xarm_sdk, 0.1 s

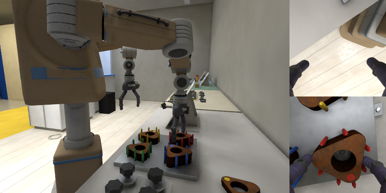R 425 -127 61, -1 0 -100, 78 63 0, 86, tips 0 -52 146, 0 50 147. L 277 185 136, 0 0 -100, -92 -40 0, 102, tips 0 60 146, 0 -59 147. Base. Camera 66 -735 352, 31 94 -17, 95 -31 0
right.set_servo_cartesian([424.5, -127.2, 61.0, -179.8, -0.2, 128.8])
right.set_gripper_position(578)
right.move_thumb(0.0, -52.5, 146.2)
right.move_index(0.0, 50.0, 146.8)
left.set_servo_cartesian([276.9, 185.2, 135.6, 179.9, -0.2, -66.5])
left.set_gripper_position(688)
left.move_thumb(0.0, 59.5, 146.1)
left.move_index(0.0, -59.1, 146.7)
base.move(0.0, 0.0, 0.0)

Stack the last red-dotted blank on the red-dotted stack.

right.set_servo_cartesian([424.9, -127.3, 60.4, -179.9, -0.1, 128.8])
right.set_gripper_position(603)
right.move_thumb(0.0, -55.5, 146.2)
right.move_index(0.0, 52.9, 146.9)
left.set_servo_cartesian([277.0, 185.1, 135.6, 179.9, -0.1, -66.5])
left.move_thumb(0.0, 60.0, 146.1)
left.move_index(0.0, -60.0, 146.6)
base.move(0.0, -0.1, 0.0)
